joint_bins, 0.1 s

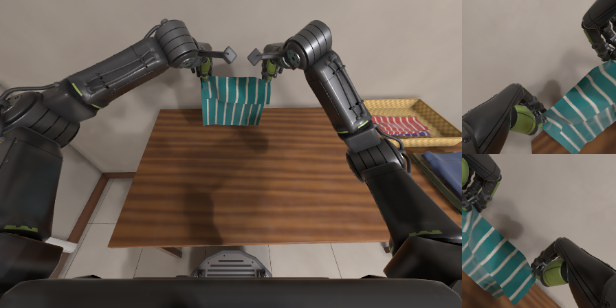R joints 66 22 -39 96 27 -84 30, 634 -116 1082, 37 0 -93, 91 19 36, 0, tips 15 39 125, 23 50 126, 4 50 125, -13 47 122, -28 49 110. L joints 89 28 -73 94 39 -75 56, 634 80 1085, 37 1 -93, -92 14 -37, 0, tips 16 -36 124, 23 -51 126, 4 -51 126, -13 -47 121, -28 -49 109. Torso joints 394. Base. Head 0 52. Camera 99 2 1355, 61 0 -79, 0 -100 0

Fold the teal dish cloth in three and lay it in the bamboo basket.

128 128 128 128 128 128 128 0 128 128 128 128 128 128 128 128 128 128 128 128 128 128 128 128 128 128 128 128 128 128 1 128 128 128 128 128 128 128 128 128 128 128 128 128 128 128 128 128 116 128 128 128
